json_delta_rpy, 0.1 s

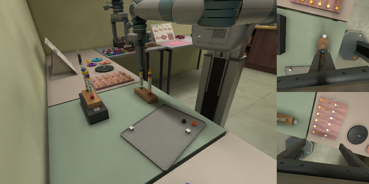R 459 -422 254, 0 0 -100, 0 -100 0, 128. L 519 -153 164, 0 0 -100, -98 -21 0, 14. Base. Camera 970 408 400, -53 -70 -47, -78 62 -4

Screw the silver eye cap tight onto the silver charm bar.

{"left": {"grip": 0.22}}
